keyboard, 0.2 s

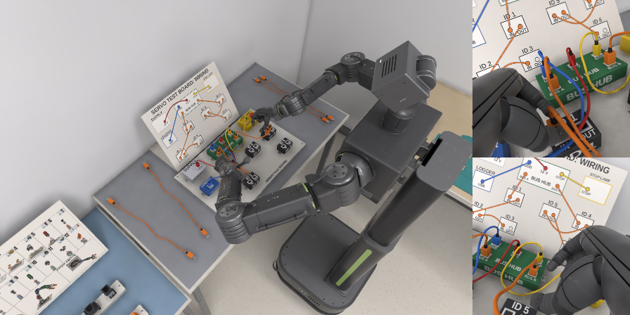R 70 1111 884, -34 90 -26, -71 -7 70, 18, tips 13 18 105, 12 61 105, 6 36 62, -9 34 55, -18 33 50. L -47 1210 759, 27 89 36, 72 6 -69, 2, tips 13 -28 105, 13 -48 106, 6 -38 52, -9 -36 47, -18 -35 43. Base. Camera 2067, -1 84 55, 100 2 0

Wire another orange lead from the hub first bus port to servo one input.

L> f2 q2 x2
